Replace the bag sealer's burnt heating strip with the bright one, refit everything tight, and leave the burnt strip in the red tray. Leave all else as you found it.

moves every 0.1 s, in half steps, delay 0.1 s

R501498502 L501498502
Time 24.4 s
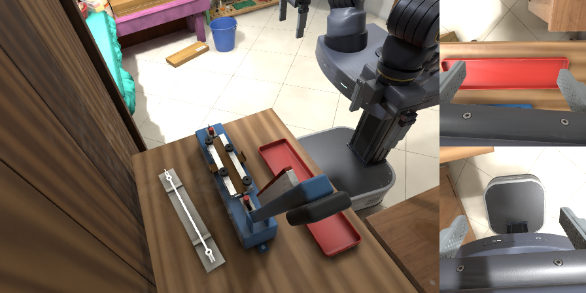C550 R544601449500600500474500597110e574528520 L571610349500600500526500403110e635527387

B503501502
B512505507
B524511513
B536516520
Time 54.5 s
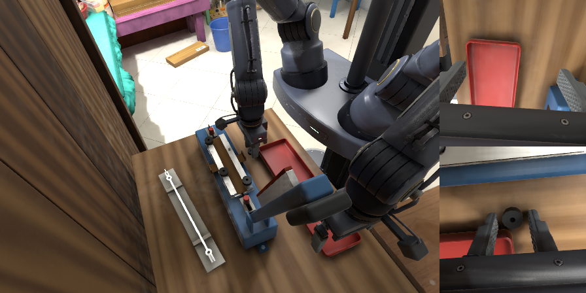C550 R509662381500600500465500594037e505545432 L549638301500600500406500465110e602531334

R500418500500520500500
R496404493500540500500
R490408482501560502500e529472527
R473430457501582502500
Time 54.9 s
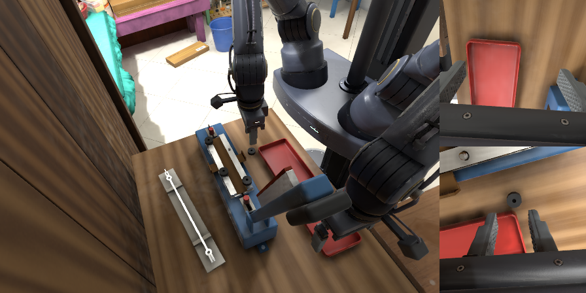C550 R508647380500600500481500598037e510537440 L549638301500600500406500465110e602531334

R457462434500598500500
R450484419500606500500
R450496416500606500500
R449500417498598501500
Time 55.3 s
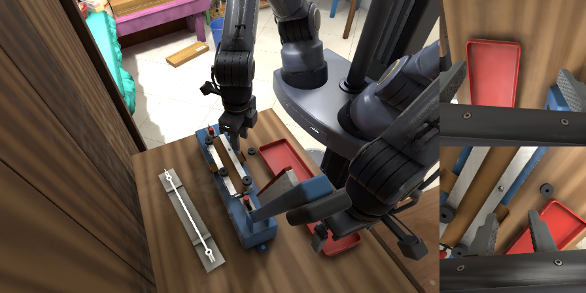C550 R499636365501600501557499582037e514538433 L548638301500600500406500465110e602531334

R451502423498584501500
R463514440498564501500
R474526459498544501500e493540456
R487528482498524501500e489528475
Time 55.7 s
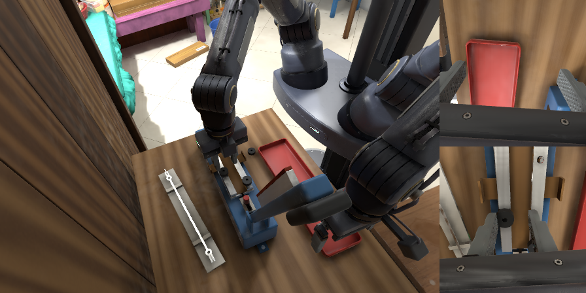C550 R489639349501600500592499538037e515547417 L549638301500600500406500465110e602531334

R495526497498510501476
R501514502
R501504502
hold
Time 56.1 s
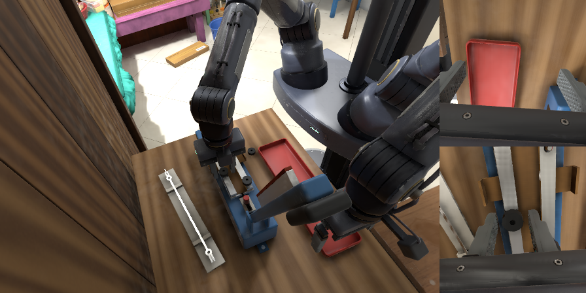C550 R488643348500600500595500531037e514551414 L549638301500600500406500465110e602531334

hold
hold
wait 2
R500498503500454500500
R500498503500408500500
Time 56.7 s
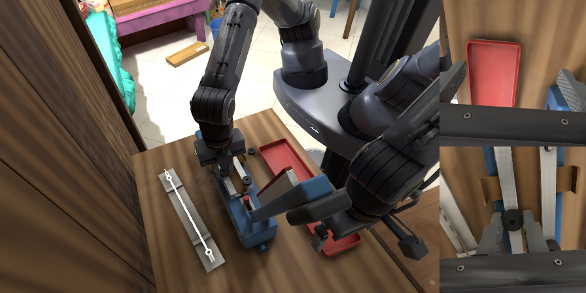C550 R488643347500600500595500531024e514551414 L549638301500600500406500465110e602531334

R500498503500392500500
R500498503500388500500
R500498503500386500500
R500498503500388500500
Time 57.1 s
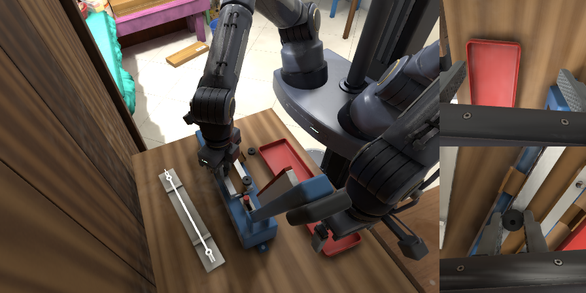C550 R488643348500600500557500582024e509553416 L549638301500600500406500465110e602531334

R500498503500390500500e468518512
R500498503500392500500
R500498503500390500500
R500498503500390500500
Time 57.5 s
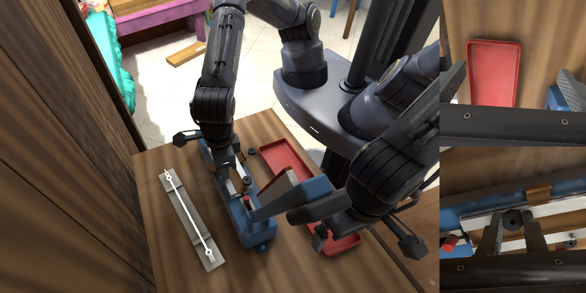C550 R488643348500600500477500597024e503555419 L549638301500600500406500465110e602531334

R498498501500392500500
R498498501500390500500
R500498500500390500500
R500498500500390500500e477524507
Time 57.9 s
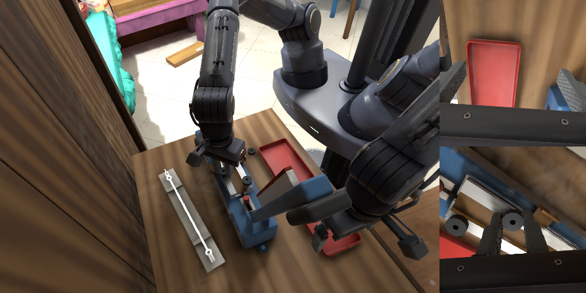C550 R488643348500600500408500539024e499559421 L549638301500600500406500465110e602531334

R501498502500390500500
R501498502500388500500
R501498502500388500500
R501498502500390500500
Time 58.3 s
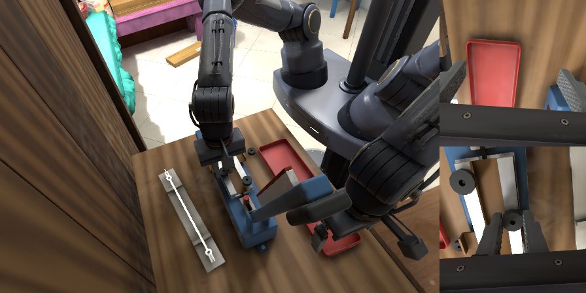C550 R488643348500600500409500458024e494563423 L549638301500600500406500465110e602531334

R501498502500388500500
R501498502500390500500e481526503
R501498502500390500500
R501498502500390500500
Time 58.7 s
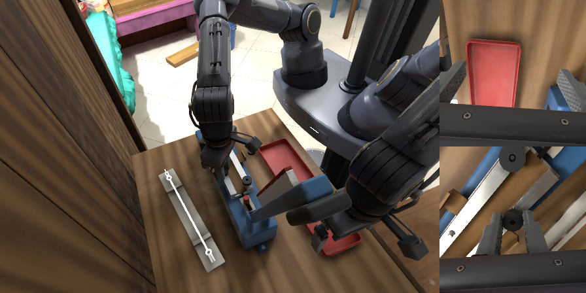C550 R488643348500600500471500404024e491567424 L549638301500600500406500465110e602531335

R501498502500388500500
R501498502500396500510
R501498502500432500509
R503498503500478500500
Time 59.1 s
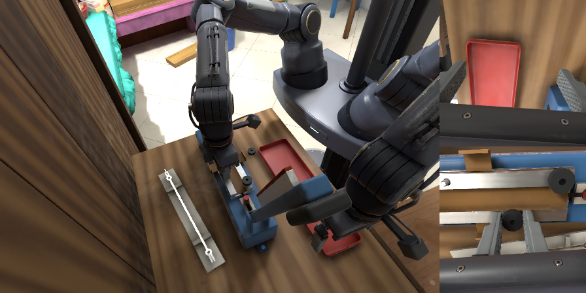C550 R488643348500600500541500409024e488570425 L549638301500600500406500465110e602531335

R503498503500538500500e500502497
R503498503502586499500
R500498503500608500500
R500498503500612500500
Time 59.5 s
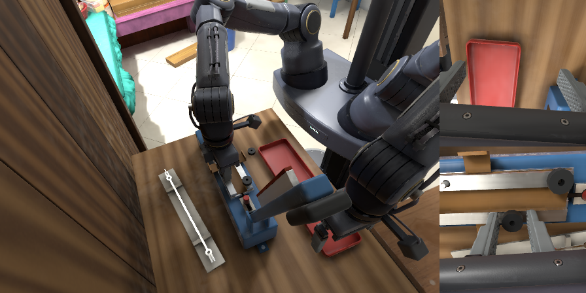C550 R488643348500600500531500405033e489570425 L549638301500600500406500465110e602532335

R501498504500612500500
R500498503500610500500e512486495
R501498502500610500500
R500500503500612500500
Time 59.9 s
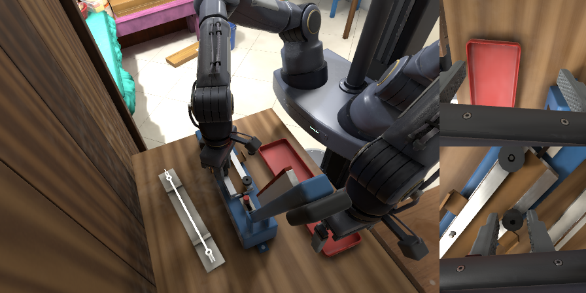C550 R488643348500600500460500409033e492566424 L549638301500600500406500465110e602532335

R500498503500610500500
R501498502500610500500e515486492
R501498502500610500500
R501498504500612500500
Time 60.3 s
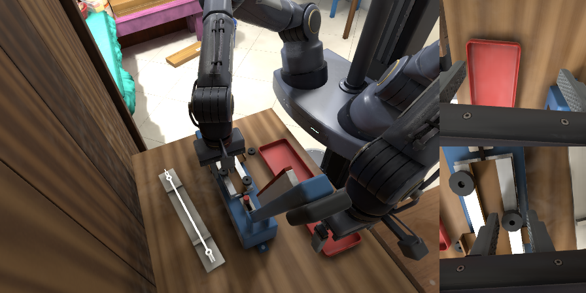C550 R488643347500600500402500479033e495562423 L549638301500600500406500465110e602531335

R501498504500612500500
R503498503500608500500
R501498502500612500500e518490490
R500498503500610500500
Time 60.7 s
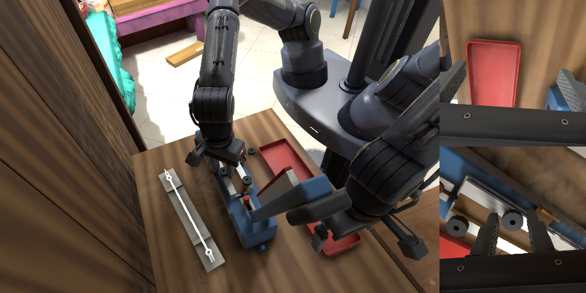C550 R488643348500600500419500559033e500558421 L549638301500600500406500465110e602531334

R500498503500610500500
R500498503500612500500
R501498502500610500500
R501498502500610500500
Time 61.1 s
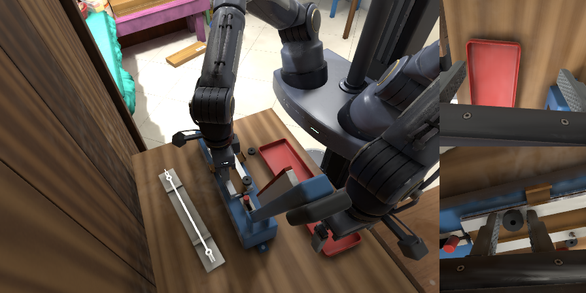C550 R488643348500600500478500598033e505555418 L549638301500600500406500465110e602531335

R500498503500612500500e520490490
R500498503500610500500
R501500504500610500500
R503500503501602502479
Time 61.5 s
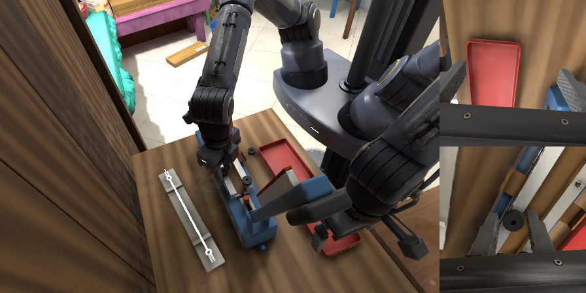C550 R488643348500600500558499581033e510552416 L549638301500600500406500465110e602531334

R501498502500568500500
R501498502498522501500
R500498503498462501500
R501498504500414500500e474510512
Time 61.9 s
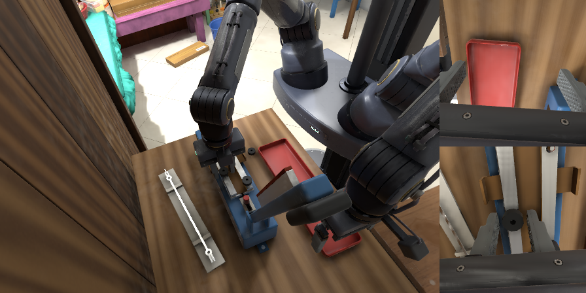C550 R488643348500600500594500534027e514551414 L549638301500600500406500465110e602531334

R500498503500392500500
R500498503500390500500
R500498503500390500500
R500498503500390500500
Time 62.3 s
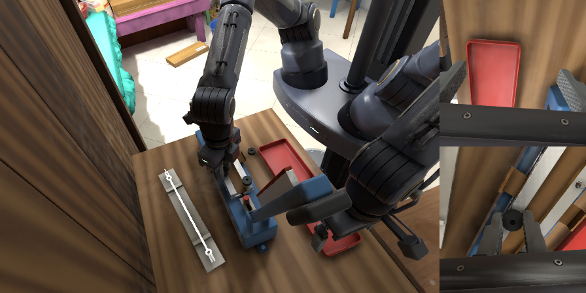C550 R488643348500600500548500588023e509553417 L549638301500600500406500465110e602531334

R500498503500390500500
R500498503500388500500e470520511
R500498503500390500500
R500498503500390500500
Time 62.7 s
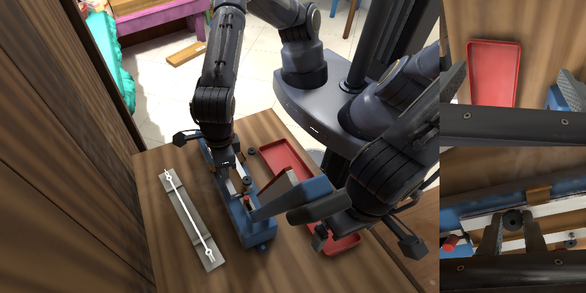C550 R488643348500600500467500594023e503556419 L549638301500600500406500465110e602531334

R500498503500388500500
R500498503500390500500
R501498502500390500500
R501498502500390500500
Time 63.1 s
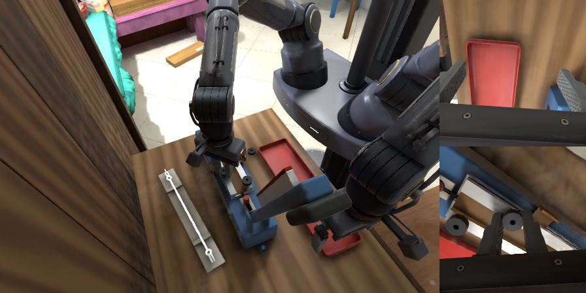C550 R488643348500600500408500539023e498559422 L549638301500600500406500465110e602531335

R501498502500388500500e477524507
R501498502500390500500
R501498502499388498500
R501498502499392498500
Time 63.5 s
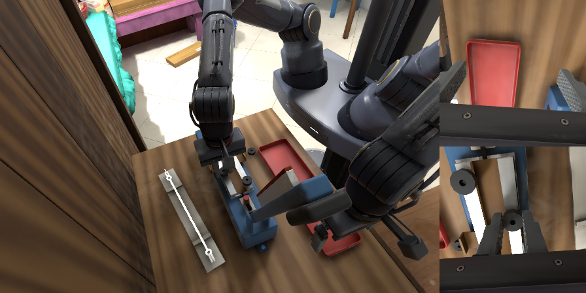C550 R488643348499600500410499457023e494563423 L549638301500600500406500465110e602532335

R501498502500388500500
R501498502500388500500
R501498502500390500500e481526503
R501498502500390500500
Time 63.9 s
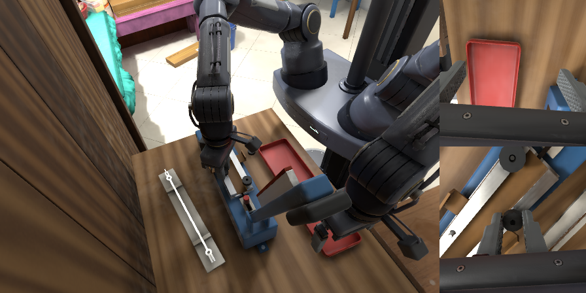C550 R488643348500600500461500408023e491566424 L549638301500600500406500465110e602532335

R501498502500390500500
R501498502500396500511
R501498502500430500500
R501498502500468500500
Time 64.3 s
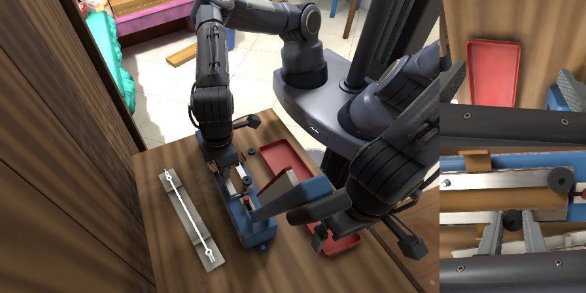C550 R488643348500600500548500412023e488571425 L549638301500600500406500465110e602531334

hold
hold
R501498504
hold
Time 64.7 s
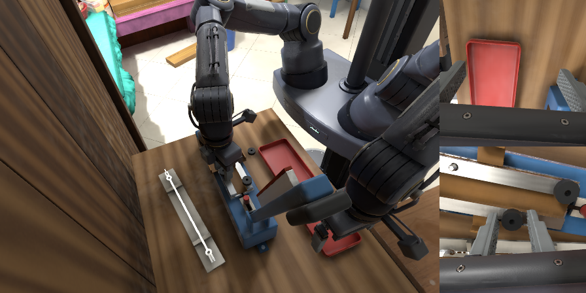C550 R488643347500600500560500420034e488571425 L549638301500600500406500465110e602531334

hold
hold
R501498502500546500500
R501498502500592500500e507490496
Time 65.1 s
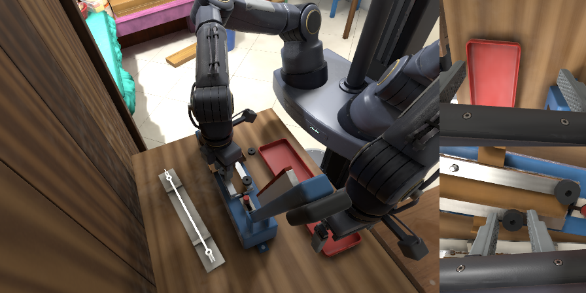C550 R488643348500600500560500420034e488571425 L549638301500600500406500465110e602531334

R500498503500608500500
R500498503500612500500
R501498502500610500500
R501498502500610500500e512486495
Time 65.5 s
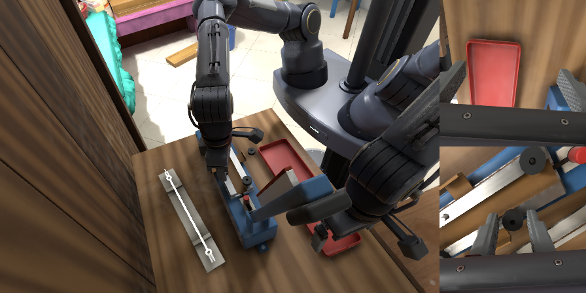C550 R488643348500600500479500402034e490568424 L549638301500600500406500465110e602531334

R500498503500610500500
R500498503501610502500
R503498503501612502500
R503498503498608501500e514486495
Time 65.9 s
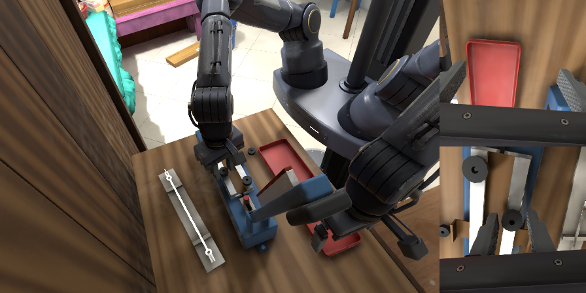C550 R488643348500600500413500451034e493564423 L549638301500600500406500465110e602531334

R500498503498608501500
R500500503500612500500
R501498502500612500500
R500498503500610500500
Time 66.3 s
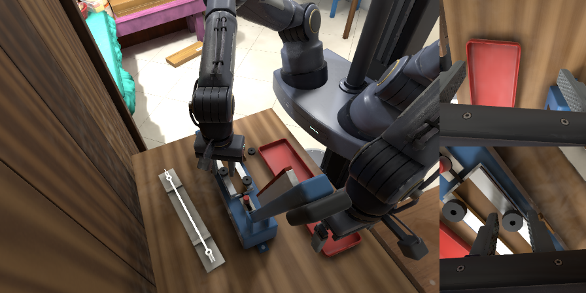C550 R488643348500600500402500521034e497560422 L549638301500600500406500465110e602532335

R501498504500610500500e515488492
R501498504500610500500
R501498502500610500500
R501498502498610501500
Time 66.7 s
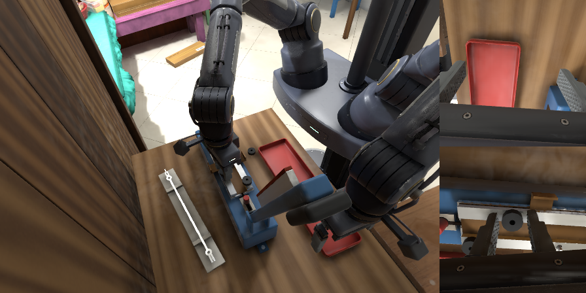C550 R488643348500600501459499591034e502556420 L549638301500600500406500465110e602531334

R501498502498610501500
R500498503500612500500
R500498503500612500500
R501498502500612500500e520494490
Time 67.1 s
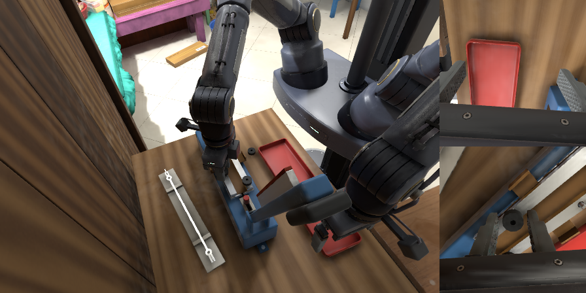C550 R488643348500600501539499592034e507553417 L549638301500600500406500465110e602531334

R503498503500612500500
R501500504500604500479
R500498503498568501500
R500498503500522500500
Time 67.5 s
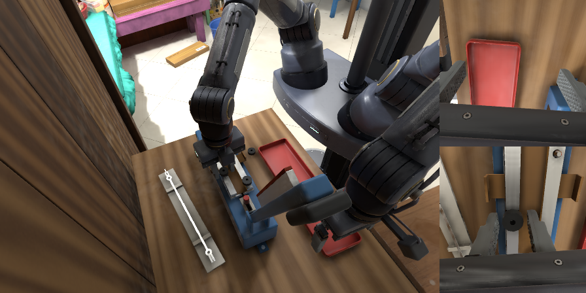C550 R488643348501600500590499544034e512551415 L549638301500600500406500465110e602531335

R500498503500462500500
R501500502500414500500
R500500503500394500500
R500500503500388500500e468514515
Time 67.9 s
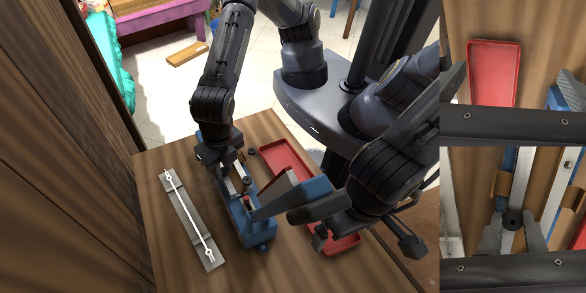C550 R488643348500600501573499569023e511552415 L549638301500600500406500465110e602531335

R500498503500390500500
R500498503499390498500
R500498503499388498500
R500498503500388500500
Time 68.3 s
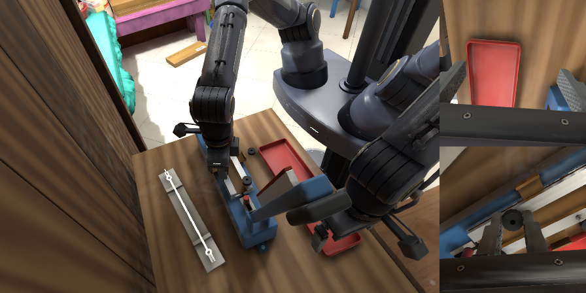C550 R488643348500600500497500600023e505554418 L549638301500600500406500465110e602531334

R500498503500390500500
R500498503500390500500
R500498503500388500500e472520511
R500498503499388498500
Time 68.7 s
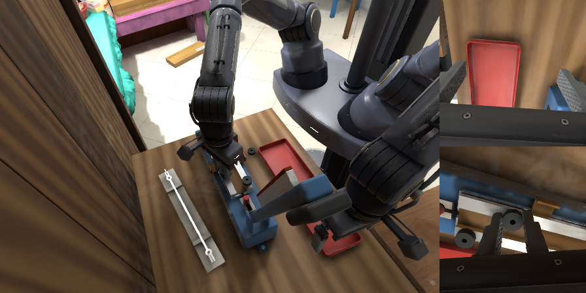C550 R488643348500600500424499565023e501557420 L549638301500600500406500465110e602531334

R500498503499390498500
R501498502500390500500
R501498502500390500500
R501498502500390500500
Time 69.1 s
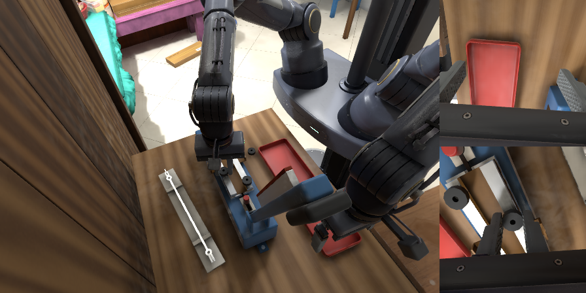C550 R488642348500600500400500498023e496561422 L549638301500600500406500465110e602531334

R500498503500390500500e480524507
R500498503499388498500
R500498503500390500500
R501498502500390500500
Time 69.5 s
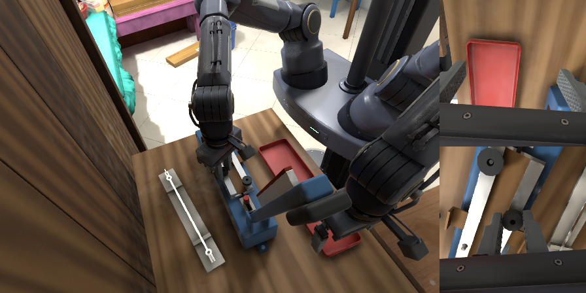C550 R488642348500600500443500418023e492565424 L549638301500600500406500465110e602531334

R501498502500392500500
R501498502500390500500e484524503
R501498502500390500500
R500498503500394500510
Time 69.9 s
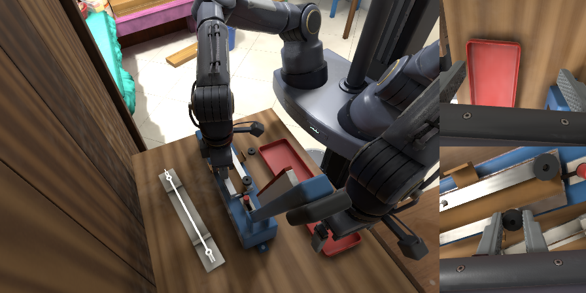C550 R488642348500600500521500402023e489569425 L549638301500600500406500465110e602531335

R500498503500432500500
R500498503502476499500
R500498503500536500500
R503500503500584500500
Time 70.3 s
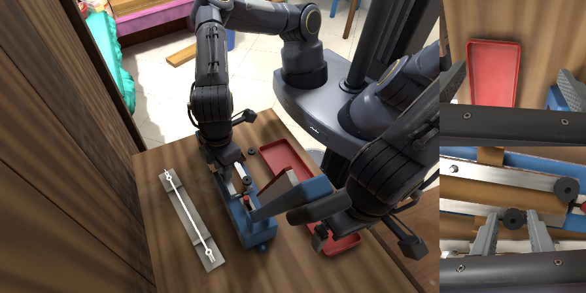C550 R488642348500600500555500416033e488571425 L549638301500600500406500465110e602531334

R503498503500606500500e509488495
R501498502500608500500
R501498502500608500500
R503498503500608500500
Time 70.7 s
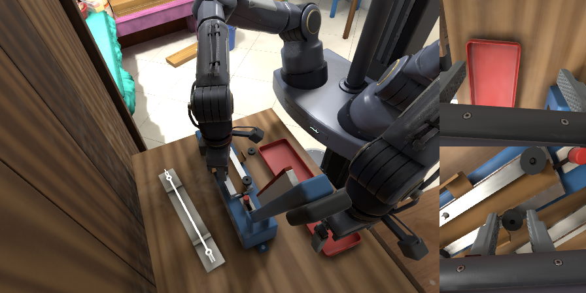C550 R488642348500600500480500402033e490568425 L549638301500600500406500465110e602531334

R500498503500608500500
R500498503500606500500e512488495
R500498503500610500500
R503498503500608500500
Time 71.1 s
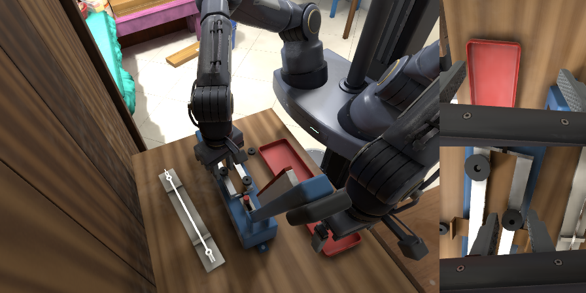C550 R488642348500600500421500439033e493564424 L549638301500600500406500465110e602531334

R501498502500608500500
R501498502500608500500e515488492
R500498503500608500500
R500498503500608500500
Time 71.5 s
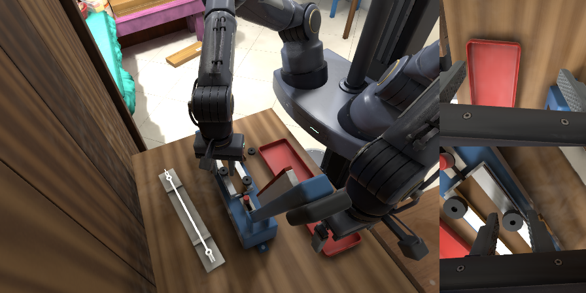C550 R488642347500600500403500526033e497560422 L549638301500600500406500465110e602531334

R501498504500610500500
R503498503500606500500
R501500502500608500500
R500498503501608502500e518490490
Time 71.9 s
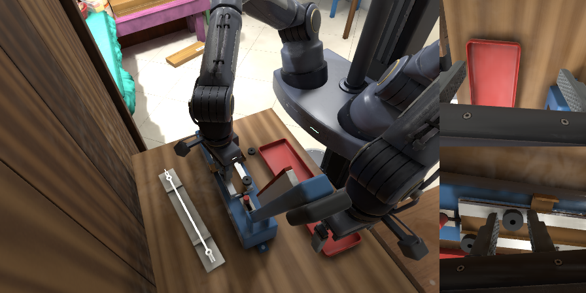C550 R488642348500600500444500583033e502556420 L549638301500600500406500465110e602531334

R500498503500608500500
R500498503500610500500
R503498503500610500500
R503498503500608500500
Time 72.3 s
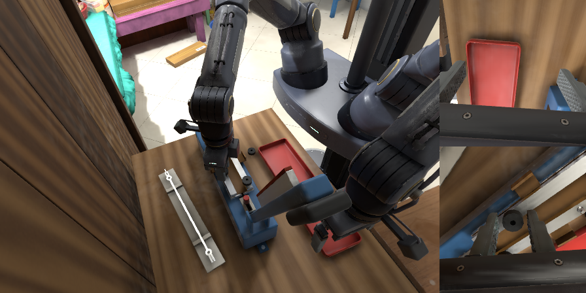C550 R488642348500600501532499595033e506554418 L549638301500600500406500465110e602531334

R500498503500610500500
R500498503501608502500e522494489
R501498502501608502500
R501500502498600501479
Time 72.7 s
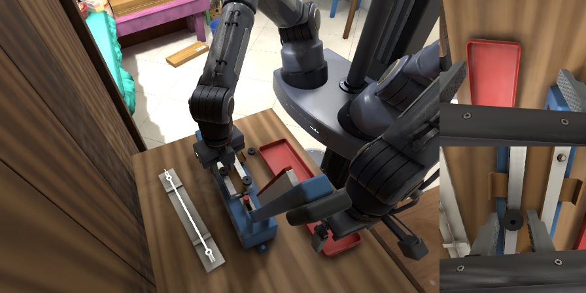C550 R488642348500600501591499541033e512551415 L549638301500600500406500465110e602531334

R501500502498566501500
R501498504500530500500
R501498504500508500500
hold
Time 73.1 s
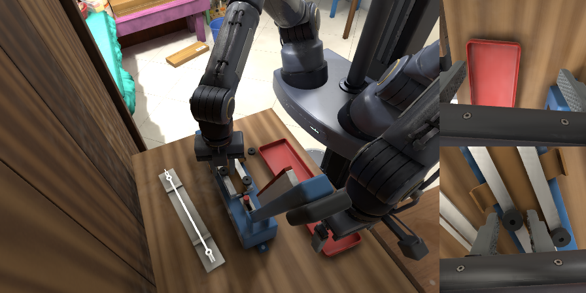C550 R488642348500600500600500501026e515550413 L549638301500600500406500465110e602531334

hold
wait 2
R501498502500454500500
R501498502500410500500
R501498502500394500500
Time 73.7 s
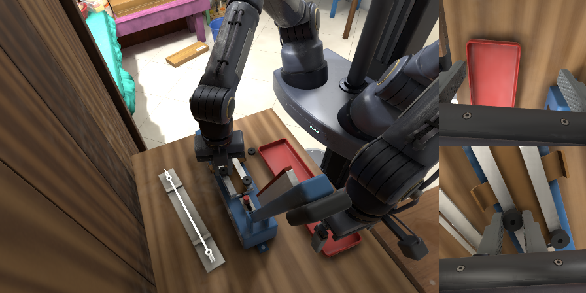C550 R488642348500600500599500514022e514550414 L549638301500600500406500465110e602531334

R501498502500394500500e468512515
R501498502499392498500
R501498502499392498500
R501498502500394500500
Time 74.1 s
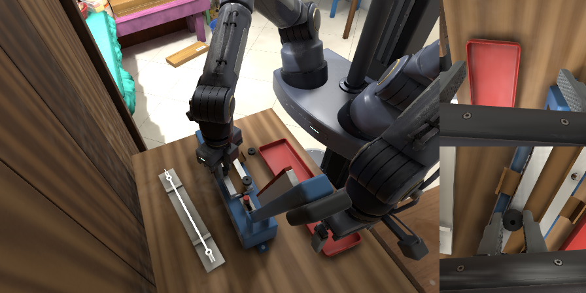C550 R488642348500600500559500581022e508553417 L549638301500600500406500465110e602531334

R501498502500392500500
R501498502499394498500
R501498502502392499500
R500498503500394500500
